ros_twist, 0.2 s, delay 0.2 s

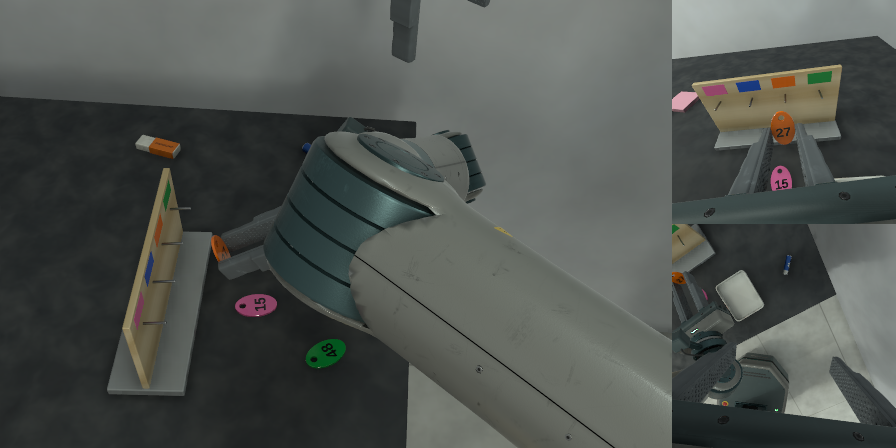R 692 -149 292, 0 0 -100, 0 -100 0, 128. L 770 114 79, 65 59 -47, 67 -74 0, 31. Camera 308 477 752, 44 -52 -73, -76 -65 0

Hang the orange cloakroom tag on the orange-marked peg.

right_twist: {linear: {x: 0.000, y: 0.000, z: 0.000}, angular: {x: 0.00, y: 0.00, z: 0.00}}
right_gripper: {position: 0.128}
left_twist: {linear: {x: 0.001, y: 0.002, z: 0.001}, angular: {x: 0.00, y: 0.00, z: 0.00}}
left_gripper: {position: 0.020}
